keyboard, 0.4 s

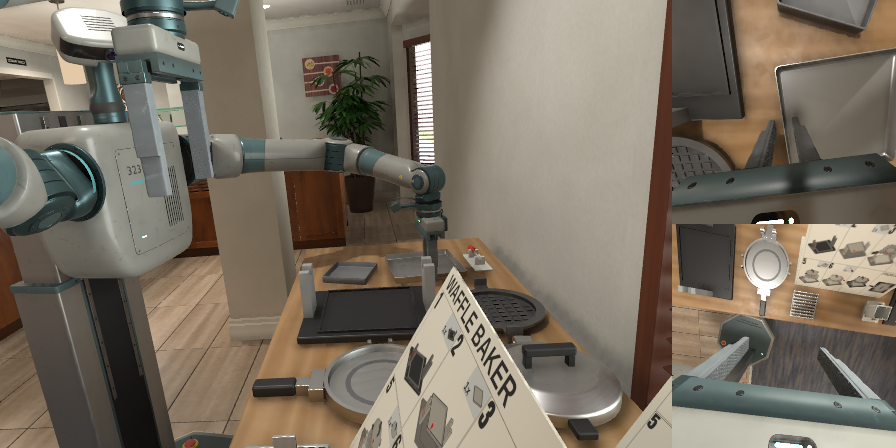R -198 57 533, 0 100 0, -6 0 -100, 128. L 217 437 1074, 0 100 0, -3 0 100, 30. Base. Camera 1217, -2 25 97, 100 9 0

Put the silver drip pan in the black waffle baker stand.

L> x30
